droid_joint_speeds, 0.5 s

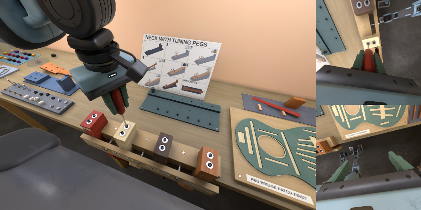R joints 39 114 23 126 131 -102 43, 291 -365 302, 0 0 -100, 0 -100 0, 110. L joints 155 50 -101 130 121 -89 142, 343 193 219, -1 1 -100, -90 44 1, 26. Torso joints 404. Base. Head 20 48. Camera 188 27 448, 63 23 -74, 34 -94 0

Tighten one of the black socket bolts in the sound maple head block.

[0.00, 0.00, 0.00, 0.00, 0.00, 0.00, 0.00, 0.00, -0.08, 0.01, 0.05, 0.01, -0.04, -0.01, 0.04, 1.00, 0.001, 0.000, 0.000, 0.000, 0.00, 0.00]
